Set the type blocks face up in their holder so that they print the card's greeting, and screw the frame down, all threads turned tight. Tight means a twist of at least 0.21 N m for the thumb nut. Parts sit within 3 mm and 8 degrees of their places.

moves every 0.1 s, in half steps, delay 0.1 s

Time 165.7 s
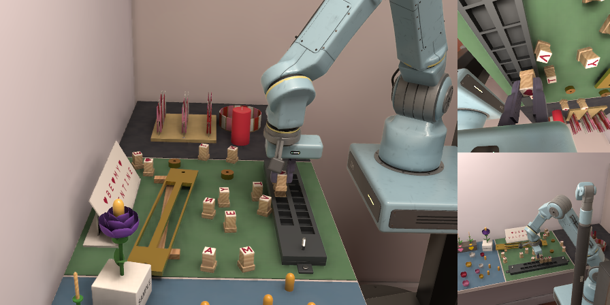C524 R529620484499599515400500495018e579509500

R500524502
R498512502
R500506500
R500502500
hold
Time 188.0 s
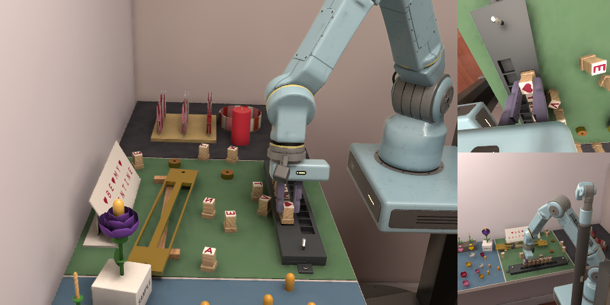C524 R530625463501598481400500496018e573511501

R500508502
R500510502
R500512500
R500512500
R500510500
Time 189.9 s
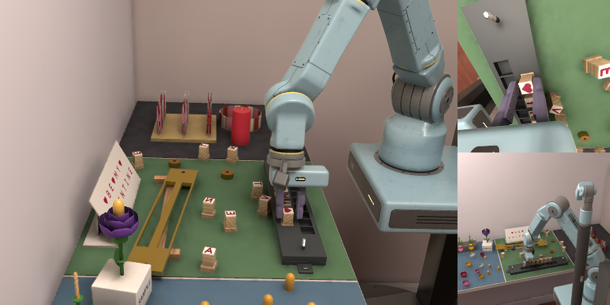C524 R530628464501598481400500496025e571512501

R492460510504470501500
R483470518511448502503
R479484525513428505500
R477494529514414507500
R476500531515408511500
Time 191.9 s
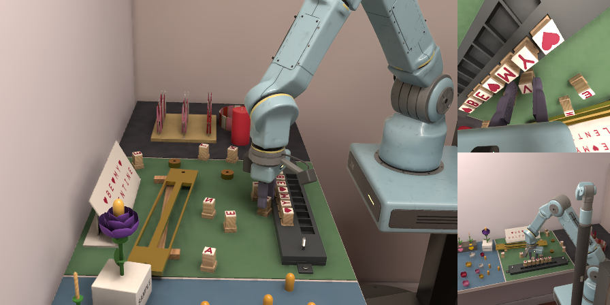C524 R522630476500600500456500410028e564514505

hold
R500500500500500500483
hold
hold
hold
hold
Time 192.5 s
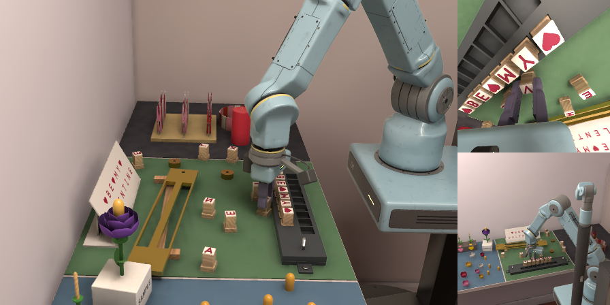C524 R522630476500600500456500410018e564514505

hold
R500488500
R500468500
R504448507500496500500
R510438518500488500500
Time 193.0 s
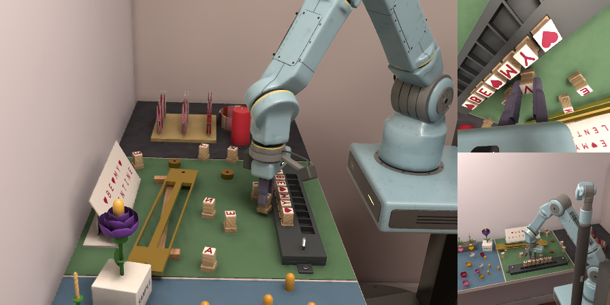C524 R522627476500600500456500410018e566513506

R521444541500478500500
R533466563500470500500
R543484581500466500500
R548494592502466500500
R547502590502466500500
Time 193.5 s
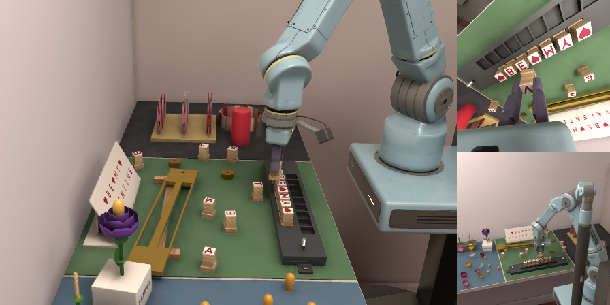C524 R529615490500600500477499403018e575502519

R543508581502466500500
R533516563500474500500
R520524537500486500500
R507524515502494500500
R501514504
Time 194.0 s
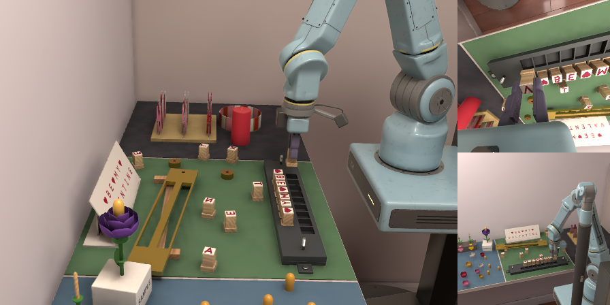C524 R539618509500600500503500400018e578498530

R500506502
hold
hold
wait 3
R500502500
R500508500
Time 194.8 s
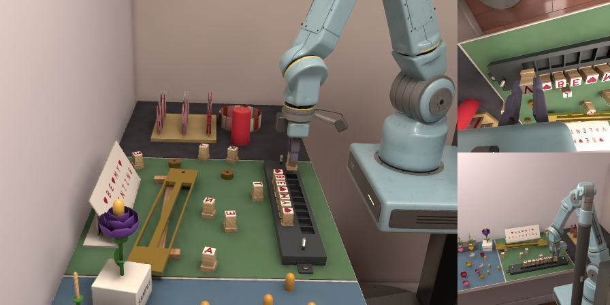C524 R539620510500600500504500400018e577498529

R502512500
R502512500
R502510500
R502510500
R502510500
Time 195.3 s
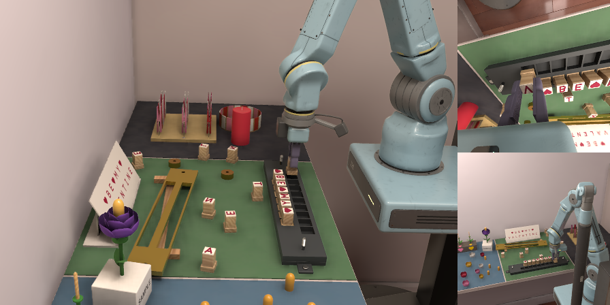C524 R540623509500600500504500400018e575500528

R500510500
R500512500
R500512500
R500512500
R500510500
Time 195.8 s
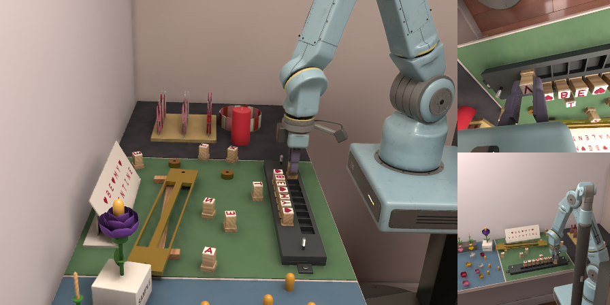C524 R540626509500600500504500400018e572501526

R500510500
R500508500
R500504500
hold
hold
R500500500
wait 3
R500500500500500500510
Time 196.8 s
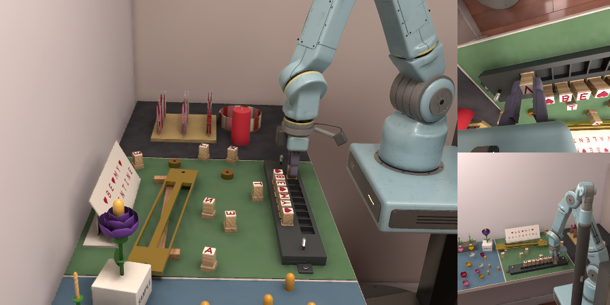C524 R540628509500600500504500400018e571502526

R500500500500500500507
hold
hold
R500492498
R499472496
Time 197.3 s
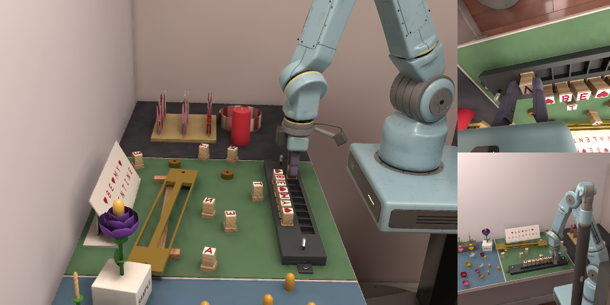C524 R540627509500600500504500400025e571502526

R493458485
R479462459500504500503
R464476434500506498500
R451490412500508498500
R445498399498508500500
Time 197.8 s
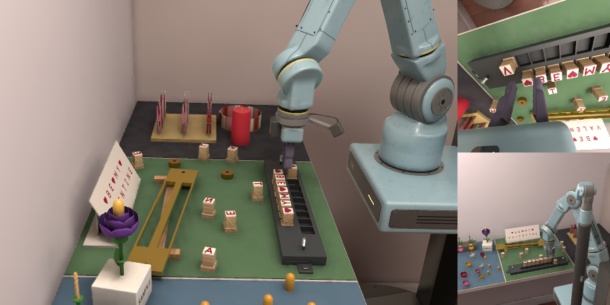C524 R534619498500600500501500400028e575500525

R443502393498508500500
R443500391500510500500
R444502395500510500500
R444502395498508500500
R442502396498508500500
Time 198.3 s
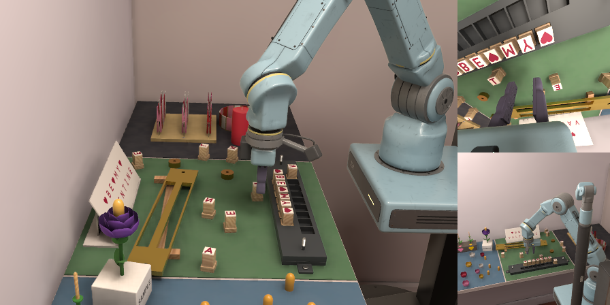C524 R518619469501600500492500400028e566511508

R442500396500508502500
R441500394500508502500
R444502397498508500500
R448502407498508500500
R457504419498508500500
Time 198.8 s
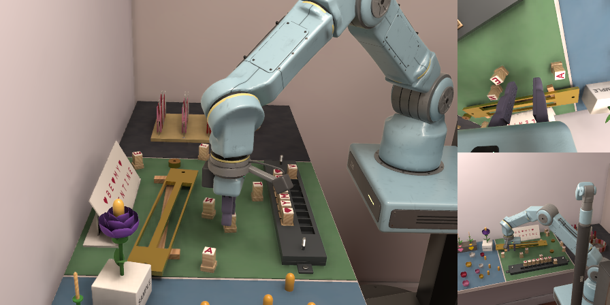C524 R503620441501600500484501401028e557530491

R467510439498506500500
R478514464
R489512484
R497508495500500502500
hold
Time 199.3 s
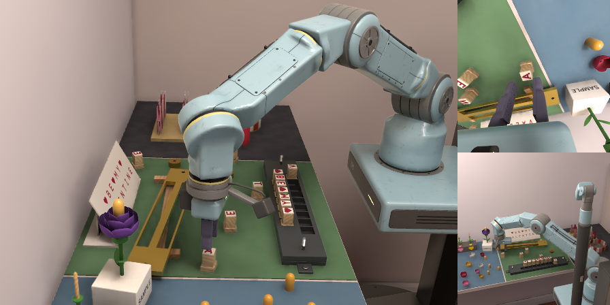C524 R496623429500600500481500402028e553545483

R500502500
hold
hold
R500520500
R502538502
R501538504
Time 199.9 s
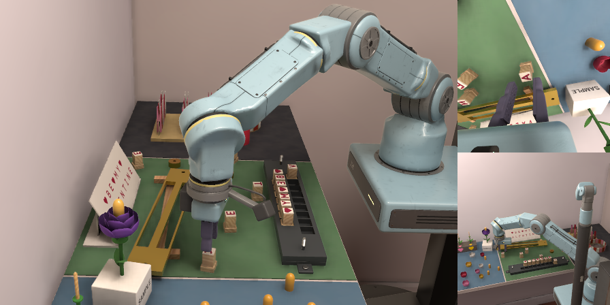C524 R496624429500600500480500402028e552546482

R501524506500500500483
R501514504
hold
hold
hold
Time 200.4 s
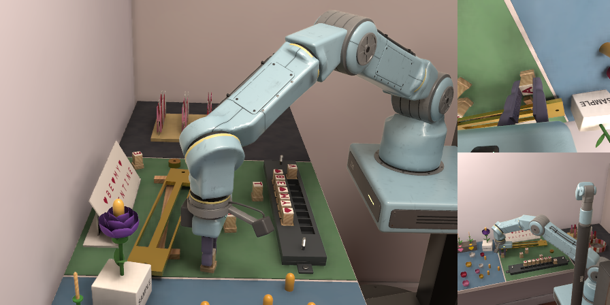C524 R497631430500600500480500402018e552548482

hold
R500496500
R500474500500500500490
R503450504500496500500
R512436518500480500500
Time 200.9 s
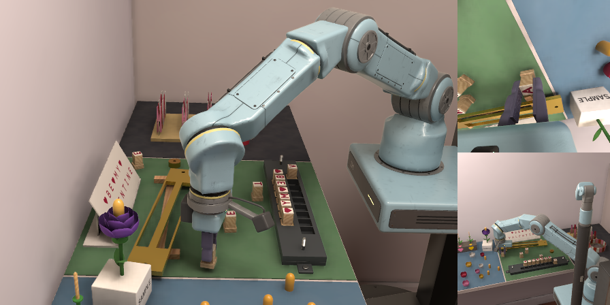C524 R497627430500600500481500402018e552547482

R524438536500464500500
R539456559500450500500
R550478575500442500500
R557492590500438500500
R563498599502434500500
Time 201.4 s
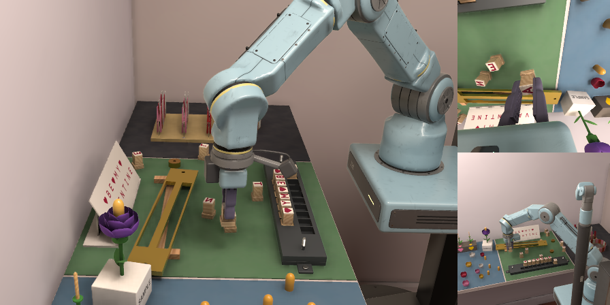C524 R506615444500600499523500403018e557528494

R566500605502430500500
R566502603502430500500
R567502607502430500500
R567500609502430500500
R562500606502432500500
